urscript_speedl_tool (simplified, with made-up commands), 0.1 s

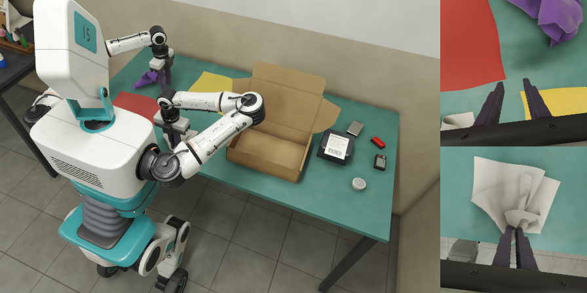R -176 975 796, 0 100 0, 92 0 -39, 9. L -245 930 1124, 0 100 0, 39 0 92, 39. Base. Camera 1018, 0 77 63, 100 -1 0

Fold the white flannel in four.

right: speedl(in_tool([0.000, 0.000, 0.000, 0.00, 0.00, 0.00]), a=5)
right: rq_move(207)
left: speedl(in_tool([0.000, 0.000, 0.000, 0.00, 0.00, 0.00]), a=5)
left: rq_move(176)
set_base([0.000, 0.000, 0.00])
